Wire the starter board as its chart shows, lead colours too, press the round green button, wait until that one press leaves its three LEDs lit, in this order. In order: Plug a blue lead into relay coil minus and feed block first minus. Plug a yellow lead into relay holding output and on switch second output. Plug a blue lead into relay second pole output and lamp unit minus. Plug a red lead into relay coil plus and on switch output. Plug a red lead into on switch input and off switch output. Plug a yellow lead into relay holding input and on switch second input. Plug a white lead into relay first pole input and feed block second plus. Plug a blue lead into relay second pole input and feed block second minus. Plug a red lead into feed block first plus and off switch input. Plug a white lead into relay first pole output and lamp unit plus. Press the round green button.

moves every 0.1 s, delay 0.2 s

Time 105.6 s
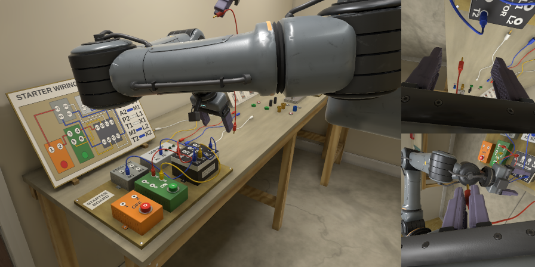C526 R514509462455565439500569572011e619488514 L515590449529587540419500559074e467525353

hold
hold
hold
hold
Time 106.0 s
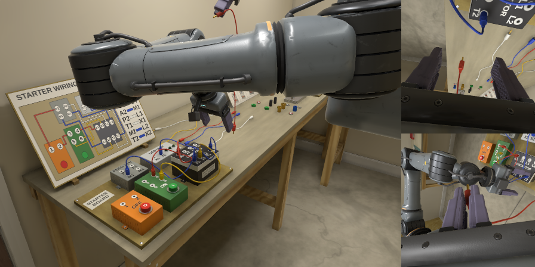C526 R514509462455565439500569572011e619488514 L515590449529587540419500559074e467525353

hold
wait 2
L504506505500500500460
L509512511500501501460
L515518517500501501460
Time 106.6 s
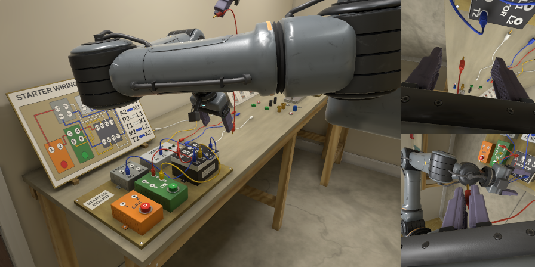C526 R514509462455565439500569572011e619488514 L516590449529587540419500559074e467526354

L518521522501500501500
L519517523
L517510521501500501468
L513504517
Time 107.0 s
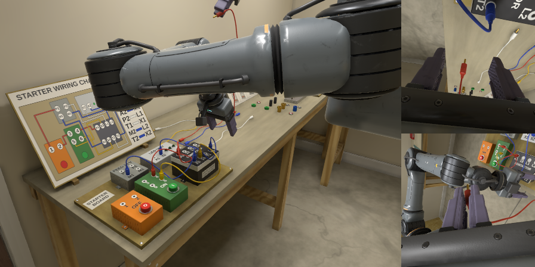C526 R514509462455565439500569572011e619488514 L522598457528587540420499560052e472531365

L509501513500500500500
L505500508
L503500504500500500465
hold
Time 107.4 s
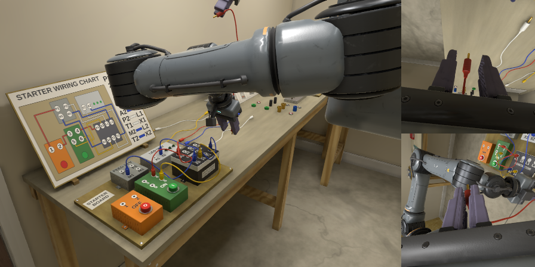C526 R514509462455565439500569572011e619488514 L528600464528587540420498560034e475532371

hold
hold
hold
hold
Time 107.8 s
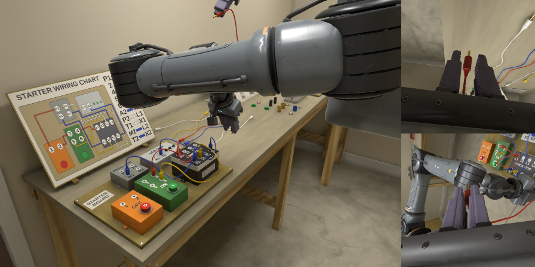C526 R514509462455565439500569572011e619488514 L528600465528587540420498560011e475532371

hold
hold
R497505500498505495500 L498491498e497492498
R494512501496510490500 L495480495e494485495
R489520501493517484500 L491467491
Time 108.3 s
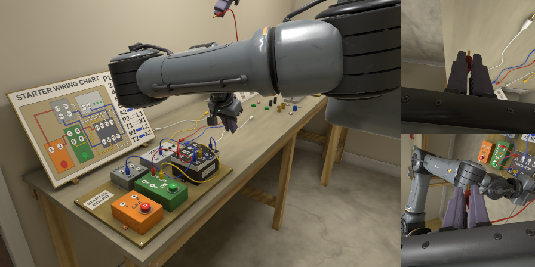C526 R514509462455565439501569572011e619488514 L528600465528587540420498560010e475532371

R486527502490523478500 L488456488
R483532502489527474500 L484453484
R482534503489529473500 L479457479
R483535502489530474500 L472470471
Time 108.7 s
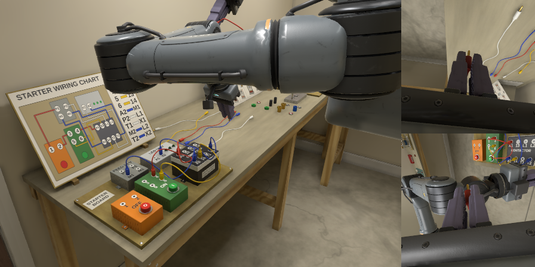C526 R507521463458571444548570553011e611490514 L522581459528587541420498559010e470521365

R483534502489532474500e476506497 L465482465500500499500e486489455
R482534502489533475500e475506495 L460491460
R482534502490533476500 L458496457499500499500
R483535502491533476500 L458498456
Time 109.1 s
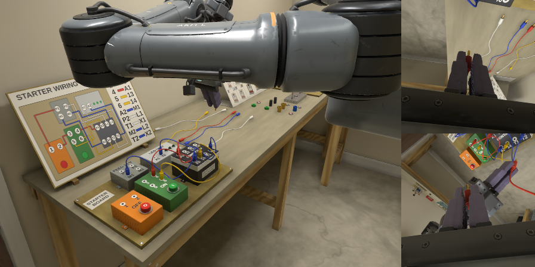C526 R499536464462578451587548509011e599493513 L508571444528587541420498559010e465516346

R483533503492533477500 L457498456
R484531502493532479500 L457498456
R487527502494528482500 L458498456500500499500e505496453
R491519501495520488500 L459498458e507493458
